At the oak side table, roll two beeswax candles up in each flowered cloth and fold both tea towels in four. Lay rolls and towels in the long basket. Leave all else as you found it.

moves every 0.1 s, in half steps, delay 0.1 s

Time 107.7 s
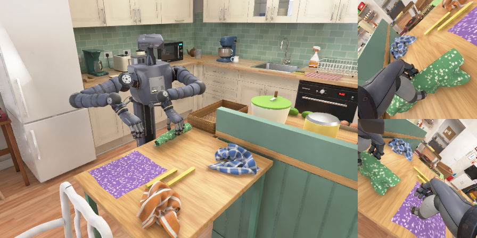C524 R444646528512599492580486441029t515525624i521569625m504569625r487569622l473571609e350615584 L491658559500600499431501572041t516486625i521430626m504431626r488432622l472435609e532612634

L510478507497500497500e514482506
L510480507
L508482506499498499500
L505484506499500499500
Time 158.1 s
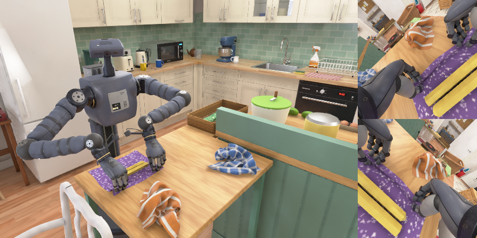C524 R435671460503600503584499446006t514534624i521554625m504557625r487554622l472554610e334636478 L467670490496600496445501584010t514467624i521443625m504441625r487448622l472445609e504613577

R496508501t501504500i500496500m500496500r500494500l500495499 Lt501496501i500505500m500504501r500505500l500506500
R497510500t501504500i500496500m500496500r500495499 L500510503t501496501i500505500m500504501
Rt501505500i500496499m500498500 Lt501495500i500506499m500504500
R499510499t501505500i500496499m500501500 Lt501493500i500506499m500505500
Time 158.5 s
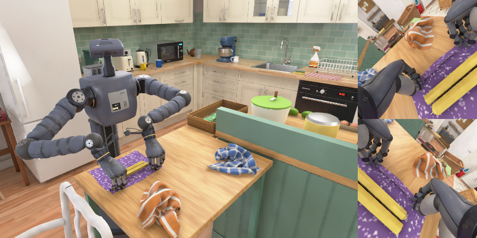C524 R435671460504600503584499446001t514536625i521550625m504554625r487548621l472549609e334636478 L466670490496600496445501584001t514463625i521449626m504446625r487453622l472451609e504613577

Rt501503500i500499500m500499500 Lt501492500m500505500
R499510499t502513496i499494498m500496499 Lt501498499m500505500
Rt503523491i498487495m500492497 Lt501496498i500502499
Rt504530486i498483492m501490496 Lt502484495i499508497m500503498
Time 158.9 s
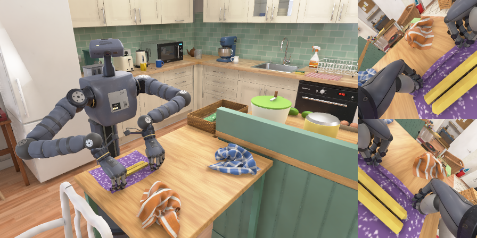C524 R435671460504600503584499446000t514538625i521550625m504555625r487547621l472549609e333635478 L466670490496600496445501584000t514463625i522450626m504450626r487453622l472451609e504613577

L501512501t503473490i498513495m500505497
Lt504466485i498517493m500507496
Rm500494497 Li498518492
R500506497 L504510502
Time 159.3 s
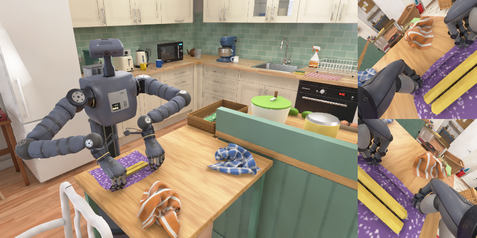C524 R435671460504600504584499446000t515539624i521550626m505551624r487547621l472549609e333635478 L466670490496600496445501584000t514460625i519449626m503451625r487453622l472451609e504613577

R500502497 L504506502501500499500
R499496496500500500500 L503500503
R497488497500500497500 L501492507500500497500
R496480498499500496500 L500484508497500497500
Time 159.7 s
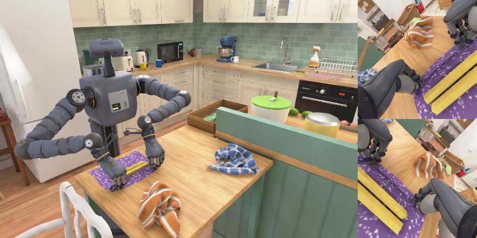C524 R435670460504600504584499446000t515539624i521550626m504551624r487547621l472549609e333635478 L466670491497600496445501584000t514460625i520449626m503451625r487453622l472451609e505613577

R494478500496500496500 L497482508496500496500
R493480501496500496500 L495482510496498496500
R491482503496500493500 L495484510495498494500
R490484504495502491500 L495486510493500496500
